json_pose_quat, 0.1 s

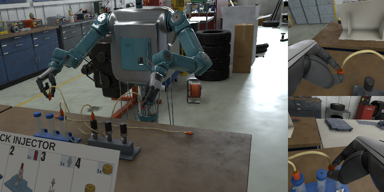R 665 -177 217, 35 46 -82, 85 -53 7, 1, tips 14 35 124, 16 58 126, 7 45 62. L 634 287 216, 40 -40 -83, -77 -64 -6, 1, tips 14 -35 124, 17 -57 125, 7 -45 62. Base. Camera 1588 763 630, -84 -42 -34, -43 90 -5
{"right": {"position": [0.665, -0.177, 0.217], "rotation": [0.118, -0.829, -0.471, -0.277], "gripper": 0.001, "thumb": [0.014, 0.035, 0.124], "index": [0.016, 0.058, 0.126], "middle": [0.007, 0.045, 0.062]}, "left": {"position": [0.634, 0.287, 0.216], "rotation": [0.097, 0.861, -0.414, 0.278], "gripper": 0.001, "thumb": [0.014, -0.035, 0.124], "index": [0.017, -0.057, 0.125], "middle": [0.007, -0.045, 0.062]}, "base": [0.000, 0.000, 0.000]}

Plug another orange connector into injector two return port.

{"right": {"position": [0.686, -0.173, 0.213], "rotation": [0.165, -0.822, -0.428, -0.338], "gripper": 0.000, "thumb": [0.020, 0.066, 0.110], "index": [0.022, 0.027, 0.111], "middle": [0.007, 0.045, 0.063]}, "left": {"position": [0.658, 0.248, 0.212], "rotation": [0.142, 0.851, -0.372, 0.343], "gripper": 0.000, "thumb": [0.018, -0.063, 0.111], "index": [0.021, -0.029, 0.111]}}
